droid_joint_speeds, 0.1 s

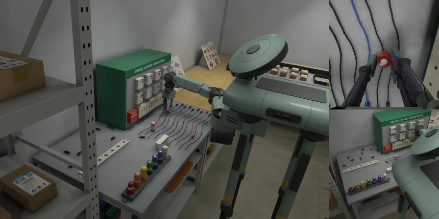R joints 72 97 -87 69 -84 95 -93, 723 -383 48, 0 0 -100, 100 0 0, 27. Torso joints 592. Base. Camera -9 1142 857, 40 -81 -43, -88 -48 8

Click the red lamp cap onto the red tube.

[0.13, 0.20, 0.18, 0.55, 0.21, 0.16, 0.47, 0.84, 0.000, 0.000, 0.000, 0.00]
